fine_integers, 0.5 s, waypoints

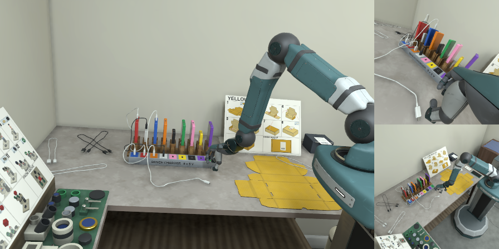R 389 -419 63, 26 3 -96, 30 -95 5, 16, tips 17 25 107, 17 69 107, 6 43 74. Base. Camera 616 741 707, -9 -93 -37, -99 6 10
38939,-41906,6288,30662,4745,4203,1621,1689,2498,10669,1705,6911,10717,605,4326,7384,0,0,0

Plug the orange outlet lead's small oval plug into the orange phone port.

39940,-39090,8,29715,650,9100,1596,1677,2533,10654,1704,6901,10710,577,4306,7357,15,0,0
